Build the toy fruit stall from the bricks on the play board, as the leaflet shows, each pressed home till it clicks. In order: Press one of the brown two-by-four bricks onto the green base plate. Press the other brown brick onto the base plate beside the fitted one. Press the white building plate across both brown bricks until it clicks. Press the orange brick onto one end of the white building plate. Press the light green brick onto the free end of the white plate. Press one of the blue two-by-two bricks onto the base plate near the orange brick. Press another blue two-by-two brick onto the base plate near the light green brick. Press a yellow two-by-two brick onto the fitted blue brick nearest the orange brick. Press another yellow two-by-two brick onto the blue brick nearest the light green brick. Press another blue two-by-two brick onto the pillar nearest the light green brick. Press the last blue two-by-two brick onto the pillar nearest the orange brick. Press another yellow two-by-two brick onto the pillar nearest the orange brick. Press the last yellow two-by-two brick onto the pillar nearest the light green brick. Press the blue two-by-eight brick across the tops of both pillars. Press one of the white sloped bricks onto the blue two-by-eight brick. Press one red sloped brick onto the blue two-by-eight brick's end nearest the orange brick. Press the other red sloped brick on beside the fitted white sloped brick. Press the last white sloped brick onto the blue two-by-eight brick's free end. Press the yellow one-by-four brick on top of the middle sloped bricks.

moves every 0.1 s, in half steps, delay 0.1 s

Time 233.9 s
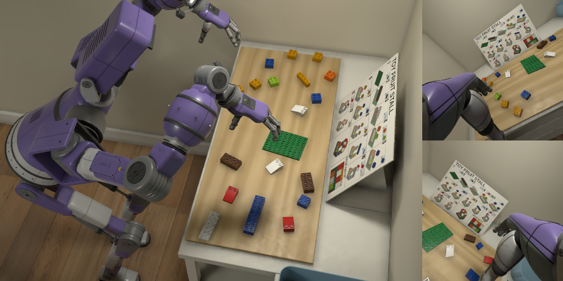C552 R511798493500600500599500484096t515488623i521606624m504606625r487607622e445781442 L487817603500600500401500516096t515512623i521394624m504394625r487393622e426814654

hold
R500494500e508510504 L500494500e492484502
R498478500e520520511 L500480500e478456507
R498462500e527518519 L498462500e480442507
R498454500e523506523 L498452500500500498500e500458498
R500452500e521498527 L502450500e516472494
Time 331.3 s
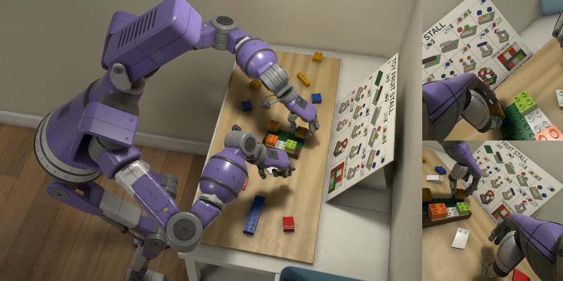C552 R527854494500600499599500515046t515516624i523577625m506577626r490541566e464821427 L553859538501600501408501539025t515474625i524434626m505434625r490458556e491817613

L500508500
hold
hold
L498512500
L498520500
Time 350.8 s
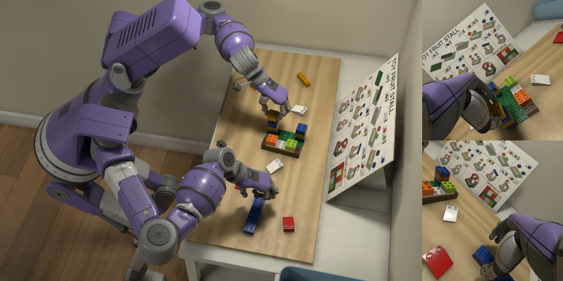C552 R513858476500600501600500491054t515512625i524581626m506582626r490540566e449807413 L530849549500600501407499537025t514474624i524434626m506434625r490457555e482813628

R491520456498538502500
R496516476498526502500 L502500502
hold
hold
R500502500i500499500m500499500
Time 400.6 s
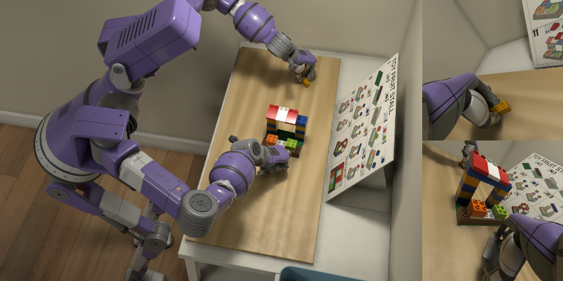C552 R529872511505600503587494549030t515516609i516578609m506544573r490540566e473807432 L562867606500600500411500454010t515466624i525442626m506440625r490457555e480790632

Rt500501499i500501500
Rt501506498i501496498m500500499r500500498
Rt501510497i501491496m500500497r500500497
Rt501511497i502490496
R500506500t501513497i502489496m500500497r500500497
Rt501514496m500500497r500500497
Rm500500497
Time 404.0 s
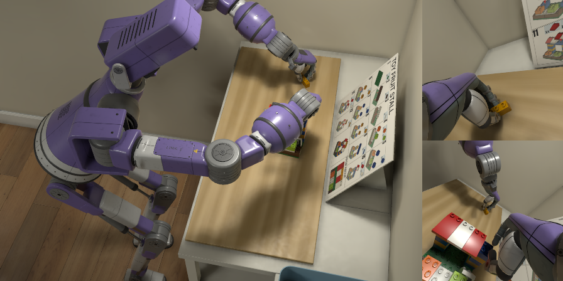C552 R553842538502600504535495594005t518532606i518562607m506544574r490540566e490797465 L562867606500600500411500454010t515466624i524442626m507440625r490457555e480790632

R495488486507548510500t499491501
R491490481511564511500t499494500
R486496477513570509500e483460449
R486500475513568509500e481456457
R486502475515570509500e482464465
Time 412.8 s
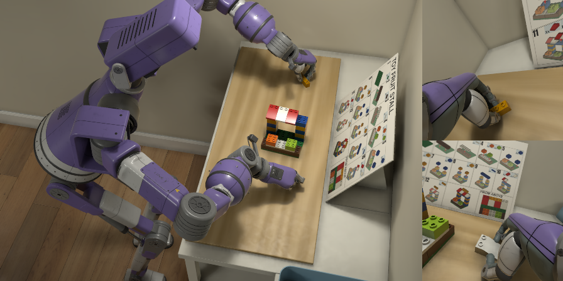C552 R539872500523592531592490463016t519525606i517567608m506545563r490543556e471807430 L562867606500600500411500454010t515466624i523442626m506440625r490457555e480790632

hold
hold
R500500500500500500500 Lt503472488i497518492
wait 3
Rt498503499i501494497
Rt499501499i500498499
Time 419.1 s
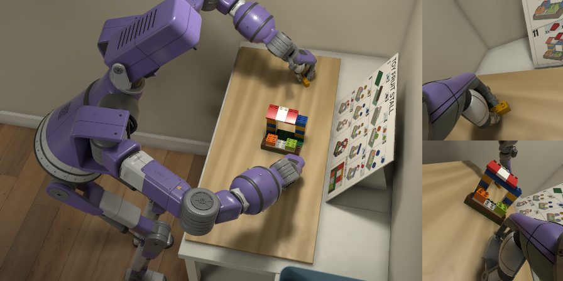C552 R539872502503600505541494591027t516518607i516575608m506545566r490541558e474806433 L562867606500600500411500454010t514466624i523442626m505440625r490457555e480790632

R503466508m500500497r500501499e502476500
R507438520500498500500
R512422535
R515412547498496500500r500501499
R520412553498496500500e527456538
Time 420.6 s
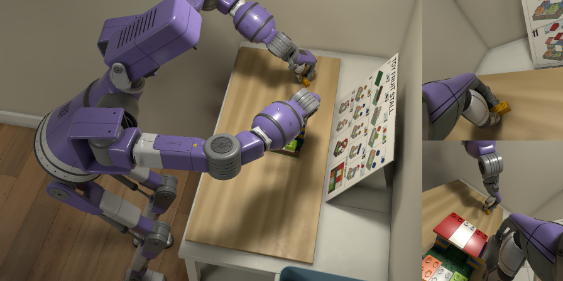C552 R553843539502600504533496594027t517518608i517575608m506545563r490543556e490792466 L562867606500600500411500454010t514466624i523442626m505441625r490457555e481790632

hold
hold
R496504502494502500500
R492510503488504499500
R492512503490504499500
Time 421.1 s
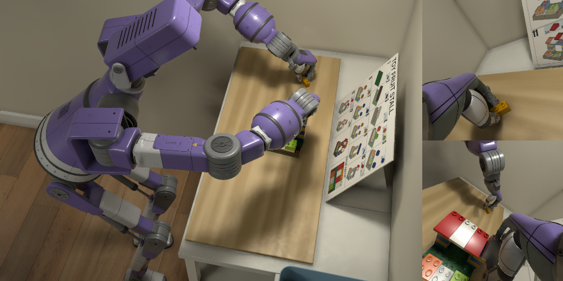C552 R552844539503600501534498594027t517518608i517575608m506545563r490543556e490792466 L562867606500600500411500454010t514466624i523442626m505441625r490457555e481790632

R496512502
R500508502
R500506500
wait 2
R500504502
R502502504
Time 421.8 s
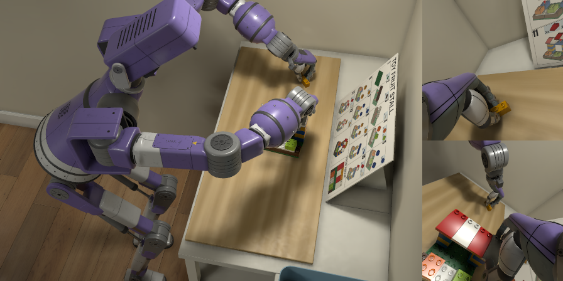C552 R552845539504600498535501594027t517518608i517575607m507545562r490543556e490791466 L562867606500600500411500454010t514466624i523442626m505440625r490457555e480790632

R502504504 Lt504473489i498516493m500511494
R500506502
Rt500514495i501490498
hold
hold
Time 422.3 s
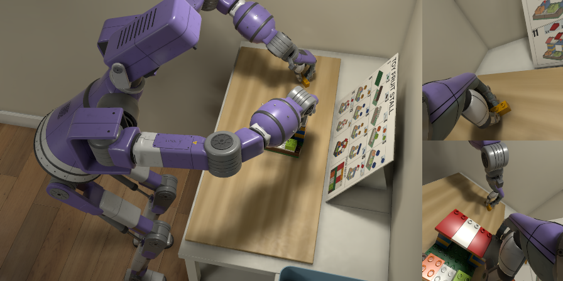C552 R552846539504600498535501594027t517518608i517575607m507545562r490543556e490791467 L562867606500600500411500454010t514466624i523442626m505441625r490457555e480790632

R500512500
R500520500
R498526500e500504500
R498530500
R498532500i502489496
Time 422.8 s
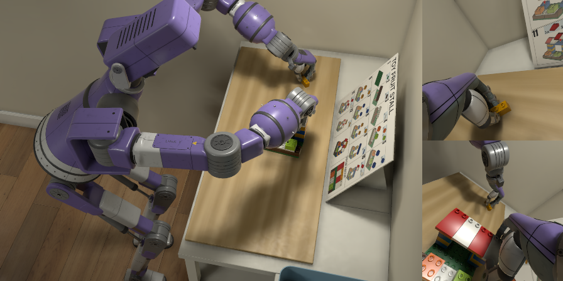C552 R552846539504600498535500593027t517518607i517575608m506545563r490543556e490791467 L562867606500600500411500454010t514466624i523442626m505441625r490457555e480790632

R500530500
R500520502
R500512502
R500508502
R500504502
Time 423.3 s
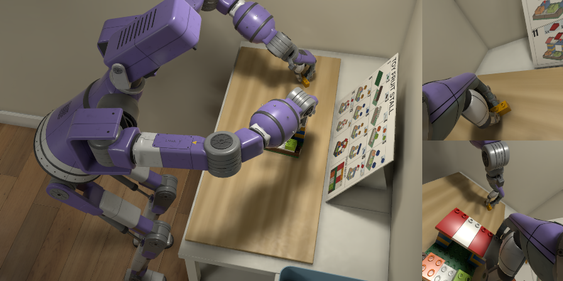C552 R552846539504600498535501594027t517518607i517575607m506545562r490543556e490791467 L562867606500600500411500454010t514466624i523442626m505441625r490457555e480790632

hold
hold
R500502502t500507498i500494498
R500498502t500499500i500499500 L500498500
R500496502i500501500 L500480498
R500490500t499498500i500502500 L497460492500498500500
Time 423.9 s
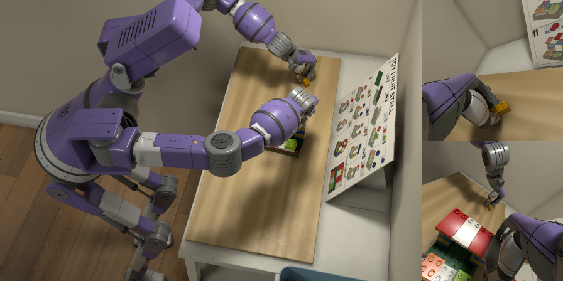C552 R552846539503600497535501594027t517518608i517575607m506545562r490543556e490791467 L562867606500600500411500454010t514466624i523442626m505441625r490457555e480790632

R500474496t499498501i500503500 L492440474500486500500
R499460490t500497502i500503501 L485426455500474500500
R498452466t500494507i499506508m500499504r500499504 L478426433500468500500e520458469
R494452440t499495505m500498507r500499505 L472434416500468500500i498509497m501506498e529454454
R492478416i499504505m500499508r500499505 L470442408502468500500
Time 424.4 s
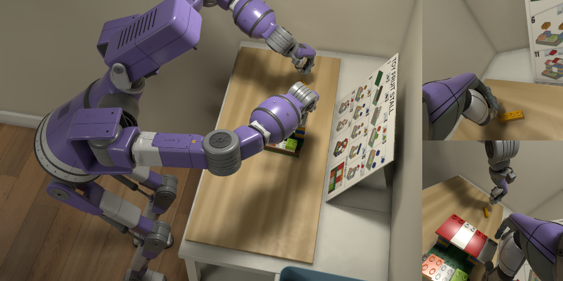C552 R551839536503600497535501594033t516514610i517580610m506545563r490542557e489787464 L559851597500600499420500440000t514454620i523448623m505447622r490457555e482783629

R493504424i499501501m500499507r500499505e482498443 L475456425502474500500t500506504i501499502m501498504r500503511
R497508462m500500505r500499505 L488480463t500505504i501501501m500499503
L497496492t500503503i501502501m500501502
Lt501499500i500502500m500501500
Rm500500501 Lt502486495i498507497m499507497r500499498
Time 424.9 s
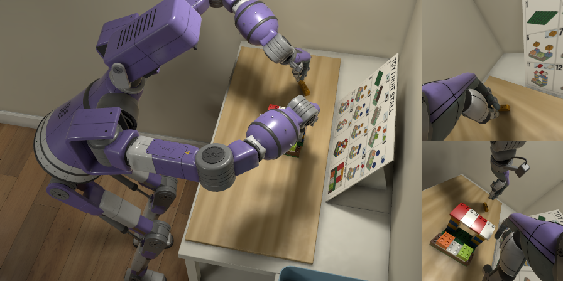C552 R550836522503600498535501594038t515510614i515583615m506543573r490541565e486786453 L554841582501600500432501427000t515458624i524448626m506447625r490460566e487776620

R500500498 Lt503476489i497512494m499512494r500500497
Lt503478490i497511495m499511494r500500497
Lt502488495i498507497m500505497r500500497
Lt501496498i499502499m499501499r500500497
L505510508500508500500t500501499i500499500m500497500r500500499
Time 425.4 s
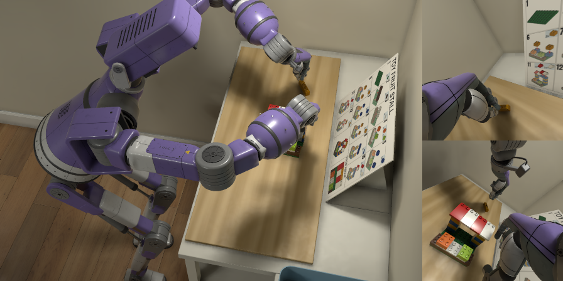C552 R550836522503600498535501594038t515510614i515583615m506543574r490541566e486786453 L554841582501600500432501427000t515455623i523449625m506449624r490460562e487776620

L509524519500518500500t500512501i502489502m500488502r500500502
L514542533500530500500t500522501i502481501m500480501r500500504
L521556545500538500500t500523501i500483500m500480501r500500504
L523558549498542500500i499486499
L521556545498542500500t500507500i499493499m500495500
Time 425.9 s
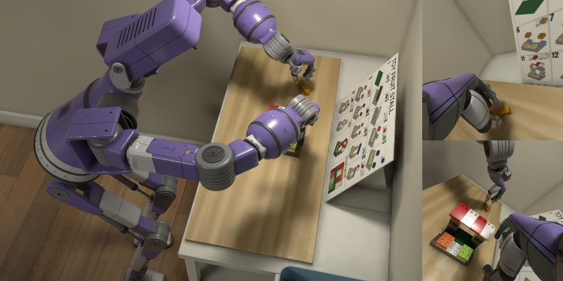C552 R550836522503600498535501594038t515510614i515583615m506543574r490541566e486786453 L558852590500600500416500446031t515476624i525431626m506429626r490460565e484782626

L516546533500536500500i499497500e482518523
L509536519500530500500
L505522512500518500500
L500510506500506500500
hold
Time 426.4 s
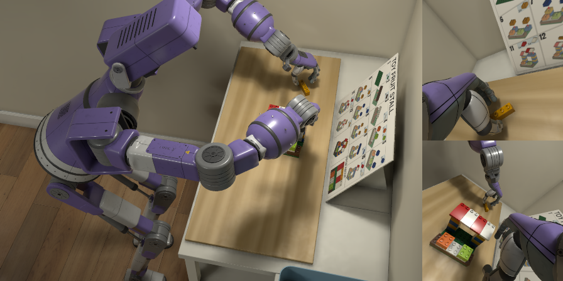C552 R550836522503600498535501594038t515510614i515583615m506543574r490541566e486786453 L561861597500600500404500470039t515480624i523427626m506426626r490460566e480787632

hold
hold
L504514498t500499501i500502500m500502500
L506526496500502500500t500495501i500506500m500506500
L504528498t500495500
L500522500t500494500i500506500m500506500
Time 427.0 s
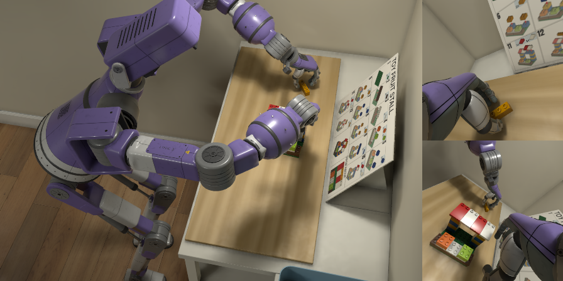C552 R550836522503600498535501594038t515510614i515583615m506543574r490541566e486786453 L562865596500600500404500471033t515478625i523430626m506430626r490460566e481789631

L500512500t500494500i500506500m500506500
Lt500495500i500506500m500506500
L500500500t500495500i500506500m500506500
Lt500495500i500506500m500506500
Lt500494500i500506500m500506500
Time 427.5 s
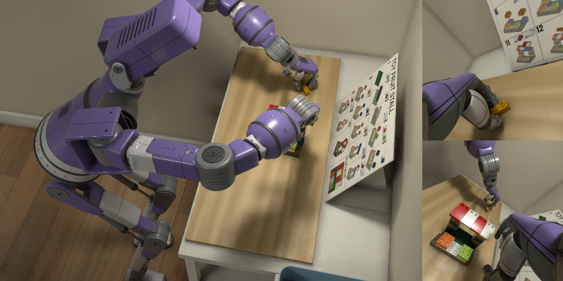C552 R550836522503600498535501594038t515510614i515583615m506543574r490541566e486786453 L562867596500600500404500471017t515470625i523439626m506438626r490460566e481790631

Lt500494500i500506500m500506500
Lt500494498i500504498m500503498
Lt501483494i498508496m500507495r500500498
Lt503473488i497513494m499512493r500500497
Lt503471487i497514494m499513493
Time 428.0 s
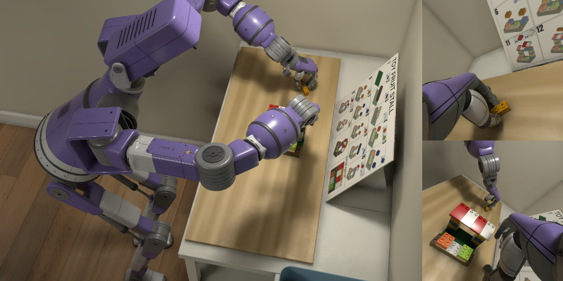C552 R550836522503600498535501594038t515510614i515583615m506543574r490541566e486786453 L562867596500600500404500471011t515468625i524442625m506441625r490460565e481790631

Lt503472488r500500497
Li498515494r500500497
Lm500514494
Lr500499497
hold
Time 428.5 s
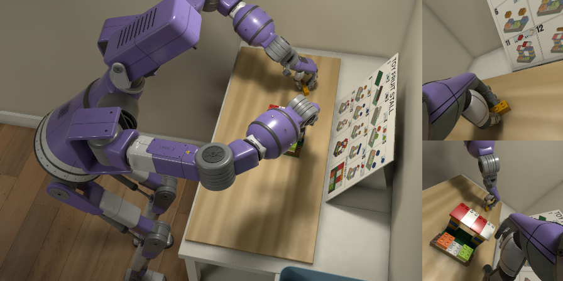C552 R550836522503600498535501594038t515510614i515583615m506543574r490541566e486786453 L562867596500600500404500471010t515467624i525442625m507441625r490460560e481790631

hold
Lt504473489m497515493r500499497
hold
hold
Lm499514493r500499499
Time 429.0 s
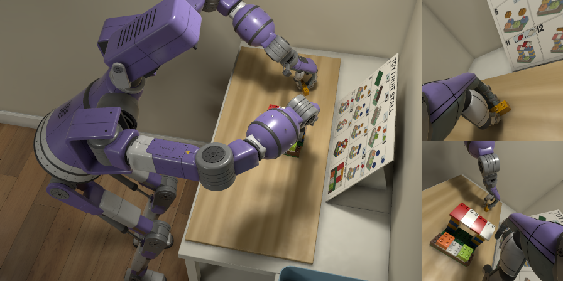C552 R550836522503600498535501594038t515510614i515583615m506543574r490541566e486786453 L562867596500600500404500471010t515467624i525442625m506442626r490458556e481790631

hold
hold
R499508486 L498478496
R498516468 L495454488500496498500
R495524450 L488432469500480498500e503464490
R494528440 L481420451500464500500e516454473
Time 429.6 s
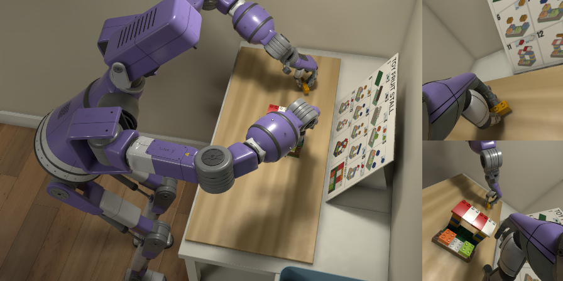C552 R550838519503600498535501594038t515510614i515583615m506543574r490541566e485787451 L561862595500600500405500470010t515467624i525442625m506442625r490457556e481788632

R494530438 L476412433500456502500e527452456
R494528446 L473412424500454502500e534452442
R497520458 L468418418502454502500e536452431
R496514470 L466428410502454502500e537454419
R497508486 L463446400500454502500e540464405
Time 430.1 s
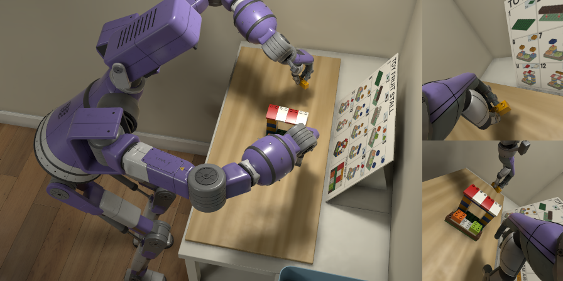C552 R548845504504600498535501594038t515510614i515583615m506543574r490541566e480791441 L554839578501600500423500436010t515467624i525442625m506442625r490457556e487776619

R500504496 L459464392500454500500e539474395
L461484400502454500500e533488398
L469500420500456502500e526494404
L478514441500464502500e515494423
L488518463500472500500t505472489i496515494e509500447
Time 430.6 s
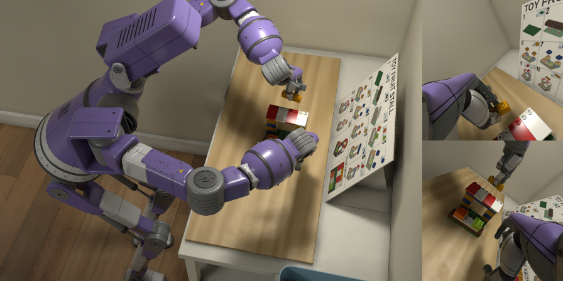C552 R548846502503600498535501594038t515510614i515583615m506543574r490541566e479792440 L544831552500600500457500409010t515467624i525442625m506442625r490457556e496769593

L493512482500484500500
hold
L500500500
hold
hold
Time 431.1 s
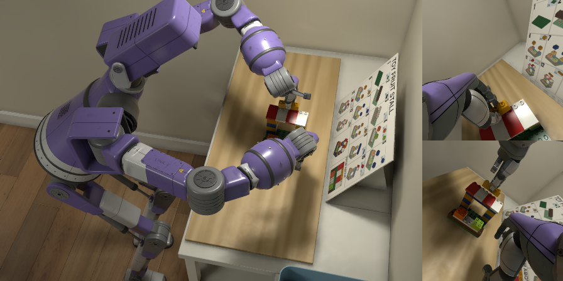C552 R548846503503600498535501594038t515510614i515583615m506543574r490541566e479792440 L542834547500600501470501405010t516467624i524442626m506442625r490457556e497770585

L502504500500506500500
L502508500500512500500
L500512500500510500500
L500512500
L500508500
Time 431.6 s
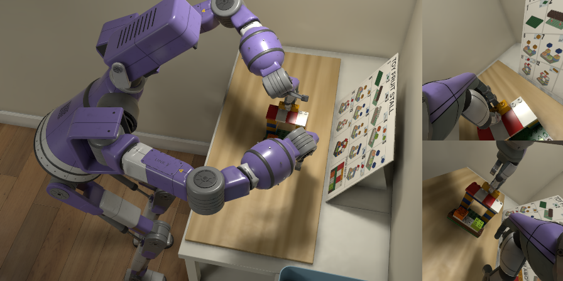C552 R548846503503600498535501594038t515510614i515583615m506543574r490541566e479792440 L542836547500600501464501407010t516467624i524442626m506442625r490457556e497770586

hold
hold
L500510498t503472488
L500518498
L500524498
L498524498
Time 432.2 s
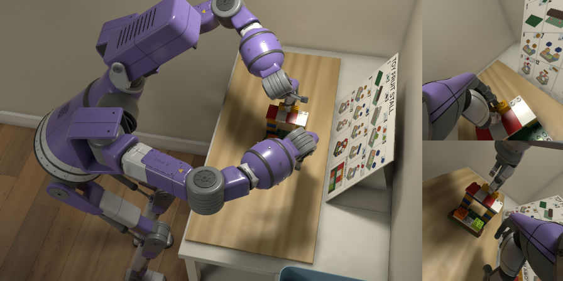C552 R548846503503600498535501594038t515510614i515583615m506543574r490541566e479792440 L542837547501600501464501407010t516467624i524442626m506442625r490457556e498771586

L498524498
hold
L500514498
L500506500
L500504500
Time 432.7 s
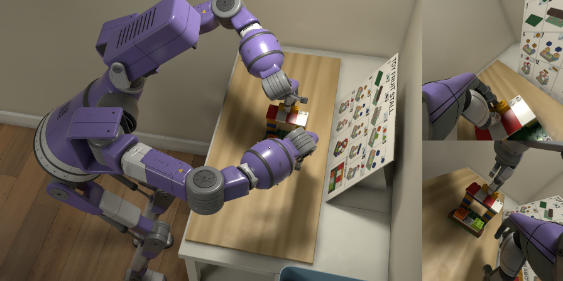C552 R548846503503600498535501594038t515510614i515583615m506543574r490541566e479792440 L542837547501600501464501407009t516467624i524442625m506442625r490457556e498772586

L500502500
hold
hold
R511502483 L500498500t501485495i499508497m500507497
R526504466 L500496500t500499500i500501500m500501500
R539508447 L502492500t500501500i500499500m500499500
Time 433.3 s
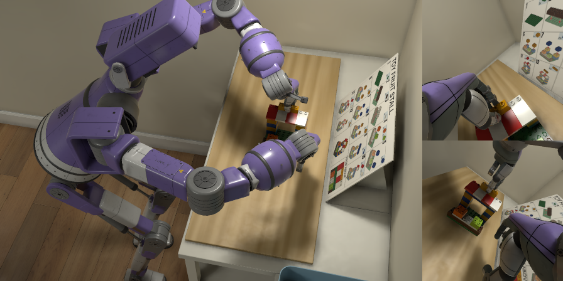C552 R550846500503600498535501594038t515510614i515583615m506543574r490541566e479792440 L542837547500600501464501407010t516467624i524442626m506442625r490457556e498771587

R546510437 L500488500t500501500i500498500m500498500
R546510435 L500474500t500501499i500498499m500498499
R542508443 L500458502500504500500t500502500i500497500m500497500e490474503
R533506456 L497442520500524500500t500507500i499491500m500491500r500501504e478460536
R520506469 L493440547500548500500t499512500i500486500m500486500r500502506e467460576
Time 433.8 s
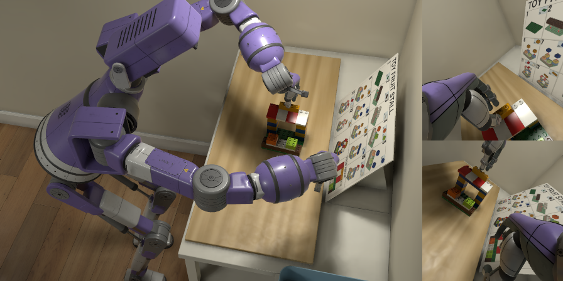C552 R561849484503600498535501594038t515510614i515583615m506543574r490541566e482797445 L542830547500600501460501408017t516470624i524438625m506439625r490457556e496768587

R509502485 L489472577500558500500t499516500i500483500m500483500r500503507e457480613
R504500496 L487510599500560500500t499518500i500483500m500482500r500501506e449510638
L485532603500558502500t500516500i500484500m500484500r500500504e443546644
L485536605500560502500r500500503
L486534593498560500500
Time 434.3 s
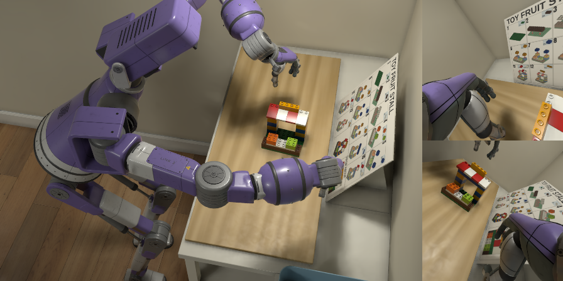C552 R563849481503600498535501594038t515510614i515583615m506543574r490541566e484798448 L539828571500600501418500443064t515493625i524414626m506414625r490460565e485767618

L489526575498556500500r500500501e420562598
L492520559500548500500e433558571
L495514542502538500500
L497506522502520500500
L499502508500506500500
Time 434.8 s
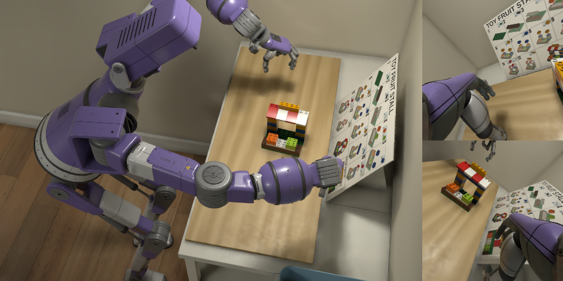C552 R563849481503600498535501594038t515510614i515583615m506543574r490541566e484798448 L537834588501600500401501484070t515496624i524411625m506411625r490460566e466782643

hold
hold
hold
hold
hold
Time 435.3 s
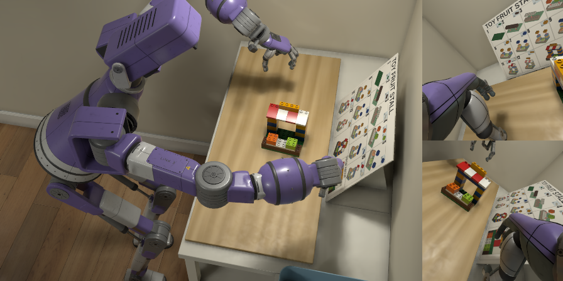C552 R563849481503600498535501594038t515510614i515583615m506543574r490541566e484798448 L537834588501600500401501485070t515496624i524411625m506411625r490460566e464783644

hold
hold
hold
hold
hold
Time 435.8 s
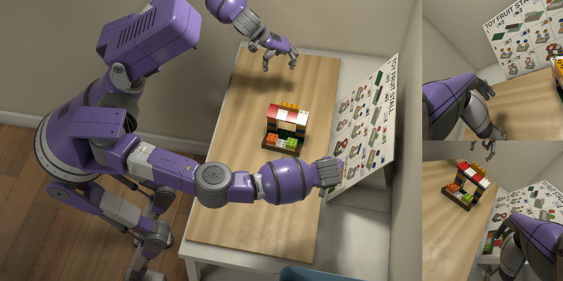C552 R563849481503600498535501594038t515510614i515583615m506543574r490541566e484798448 L537834588501600500401501485070t515496624i524411625m506411625r490460566e464783644

done
